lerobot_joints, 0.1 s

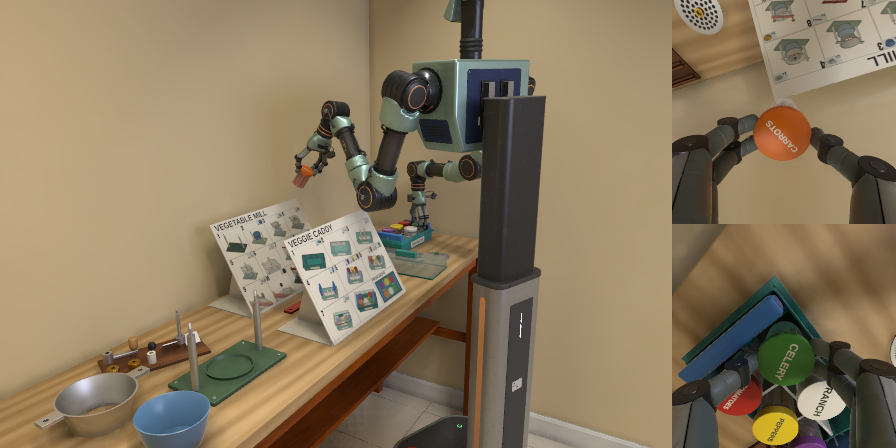R joints 26 5 61 4 -88 -164, 547 -278 933, -2 0 -100, -95 31 2, 46, tips 0 -31 145, 12 32 146, -12 32 146. L joints 15 1 129 -11 -112 -96, 516 286 1234, 52 19 -83, -7 98 18, 46, tips 0 31 145, 12 -32 146, -12 -31 146. Torso joints 942. Base. Camera -1022 1244 1520, 79 -55 -26, -58 -81 -3
{"right_j1.pos": 25.9, "right_j2.pos": 4.7, "right_j3.pos": 60.6, "right_j4.pos": 4.4, "right_j5.pos": -87.7, "right_j6.pos": -164.0, "right_grip.pos": 36, "right_thumb_x.pos": 0.0, "right_thumb_y.pos": -31.0, "right_thumb_z.pos": 144.9, "right_index_x.pos": 11.5, "right_index_y.pos": 31.7, "right_index_z.pos": 146.0, "right_middle_x.pos": -11.5, "right_middle_y.pos": 31.7, "right_middle_z.pos": 146.4, "left_j1.pos": 15.4, "left_j2.pos": 1.2, "left_j3.pos": 129.3, "left_j4.pos": -10.9, "left_j5.pos": -112.3, "left_j6.pos": -95.8, "left_grip.pos": 36, "left_thumb_x.pos": 0.0, "left_thumb_y.pos": 31.2, "left_thumb_z.pos": 144.8, "left_index_x.pos": 11.5, "left_index_y.pos": -31.8, "left_index_z.pos": 146.1, "left_middle_x.pos": -11.5, "left_middle_y.pos": -31.0, "left_middle_z.pos": 146.2, "t1.pos": 942.2, "forward.pos": 0.0, "left.pos": 0.0, "turn_left.pos": 0.0}

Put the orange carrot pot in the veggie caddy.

{"right_j1.pos": 26.0, "right_j2.pos": 4.9, "right_j3.pos": 60.7, "right_j4.pos": 4.5, "right_j5.pos": -87.8, "right_j6.pos": -164.0, "right_grip.pos": 24, "right_thumb_x.pos": 0.0, "right_thumb_y.pos": -1.7, "right_thumb_z.pos": 134.4, "right_index_x.pos": 11.5, "right_index_y.pos": 6.9, "right_index_z.pos": 139.1, "right_middle_x.pos": -11.5, "right_middle_y.pos": 7.8, "right_middle_z.pos": 139.5, "left_j1.pos": 15.4, "left_j2.pos": 1.1, "left_j3.pos": 129.3, "left_j4.pos": -10.9, "left_j5.pos": -112.3, "left_j6.pos": -95.8, "left_grip.pos": 24, "left_thumb_x.pos": 0.0, "left_thumb_y.pos": 2.1, "left_thumb_z.pos": 134.4, "left_index_x.pos": 11.5, "left_index_y.pos": -8.2, "left_index_z.pos": 139.7, "left_middle_x.pos": -11.5, "left_middle_y.pos": -7.1, "left_middle_z.pos": 139.2, "t1.pos": 942.2, "forward.pos": 0.0, "left.pos": -0.1, "turn_left.pos": 0.0}
